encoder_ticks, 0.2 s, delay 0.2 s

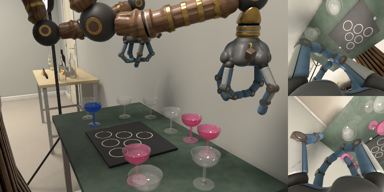R joints 3 24 34 84 -13 -104 -128, 624 -520 291, 0 0 -100, 0 100 0, 102, tips 0 -68 179, 8 0 149, 0 53 171, -8 0 148. L joints -54 15 43 102 -11 -113 98, 583 74 331, 0 0 -100, 0 -100 0, 0, tips 0 -11 173, 26 -1 145, 0 -30 149, -26 0 146. Torso joints 694. Base. Camera 78 -973 486, 44 86 -26, 89 -46 -1
2080,2318,2437,3007,1896,867,592,102,0,-68,179,8,0,149,0,53,171,-8,0,148,1428,2222,2538,3214,1918,759,3162,0,0,-11,173,26,-1,145,0,-30,149,-26,0,146,694,0,0,2048

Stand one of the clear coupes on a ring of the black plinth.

2080,2318,2437,3007,1896,867,592,108,0,-68,179,0,0,142,0,60,175,-2,0,143,1428,2222,2538,3214,1919,759,3162,14,0,2,180,31,0,134,0,-31,135,-31,0,136,694,0,0,2048
